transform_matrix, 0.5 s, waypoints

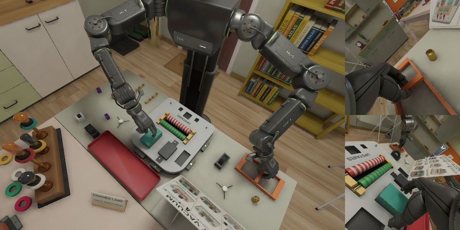R 513 -15 115, 2 -1 -100, 20 98 0, 68, tips 13 -1 104, 20 79 106, 6 80 105, -8 34 52, -19 33 47. L 421 524 38, 0 0 -100, -27 -96 0, 11, tips 13 -26 105, 20 -50 106, 5 -50 105, -8 -34 56, -18 -33 50. Base. Camera 833 251 813, -52 -24 -82, -47 88 4
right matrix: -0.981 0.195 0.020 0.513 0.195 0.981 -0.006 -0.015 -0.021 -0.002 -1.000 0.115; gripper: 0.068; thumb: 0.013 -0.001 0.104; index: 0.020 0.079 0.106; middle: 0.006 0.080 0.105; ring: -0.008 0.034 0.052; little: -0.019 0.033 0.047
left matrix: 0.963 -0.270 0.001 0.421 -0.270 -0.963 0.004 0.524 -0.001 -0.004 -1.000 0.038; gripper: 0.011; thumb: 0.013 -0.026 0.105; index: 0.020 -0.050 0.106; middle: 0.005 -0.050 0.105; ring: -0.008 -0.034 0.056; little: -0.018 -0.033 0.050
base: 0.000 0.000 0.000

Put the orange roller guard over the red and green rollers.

right matrix: -0.989 0.146 0.007 0.476 0.146 0.989 -0.001 -0.144 -0.007 0.000 -1.000 0.116; gripper: 0.066; thumb: 0.013 0.000 0.104; index: 0.020 0.078 0.106; middle: 0.006 0.078 0.106; ring: -0.008 0.034 0.054; little: -0.018 0.033 0.049
left matrix: 0.925 -0.381 -0.001 0.425 -0.381 -0.925 0.003 0.506 -0.002 -0.002 -1.000 0.083; gripper: 0.000; thumb: 0.014 -0.043 0.099; index: 0.019 -0.043 0.103; middle: 0.005 -0.043 0.101; ring: -0.008 -0.034 0.053; little: -0.017 -0.033 0.048
